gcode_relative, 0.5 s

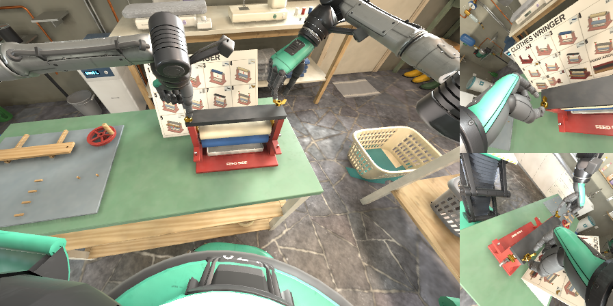R 557 -96 243, 1 1 -100, -56 83 1, 12, tips 15 27 124, 15 66 125, 6 44 75, -10 41 66, -22 39 59. L 462 168 244, 0 -1 -100, -83 -56 0, 12, tips 15 -27 124, 15 -66 125, 6 -43 74, -10 -40 66, -21 -39 60. Base. Head 6 50. Camera 113 8 545, 57 7 -82, 11 -99 -1

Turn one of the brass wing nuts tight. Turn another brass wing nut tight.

T1 G91 G1 X0.0 Y0.4 Z-18.8 A-0.2 B0.1 C-31.5 S12.0
T2 G91 G1 X0.7 Y-0.3 Z-19.1 A0.0 B-0.1 C-31.8 S12.3
